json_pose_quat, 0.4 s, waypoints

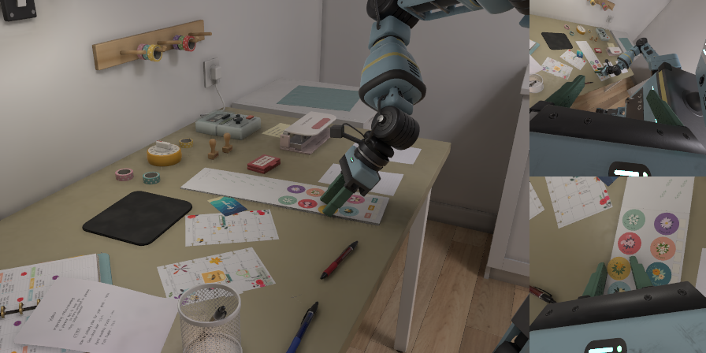R 309 -400 20, 55 -19 -81, -30 -95 3, 42. L 387 92 580, -18 -87 -45, -91 -2 41, 110. Camera 718 470 527, -27 -87 -42, -95 30 0
{"right": {"position": [0.309, -0.400, 0.020], "rotation": [0.059, 0.941, -0.139, 0.302], "gripper": 0.042}, "left": {"position": [0.387, 0.092, 0.580], "rotation": [0.471, 0.677, -0.518, 0.225], "gripper": 0.110}}

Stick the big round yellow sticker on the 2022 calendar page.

{"right": {"position": [0.309, -0.400, 0.017], "rotation": [0.014, 0.939, -0.153, 0.308], "gripper": 0.038}, "left": {"position": [0.388, 0.091, 0.580]}}
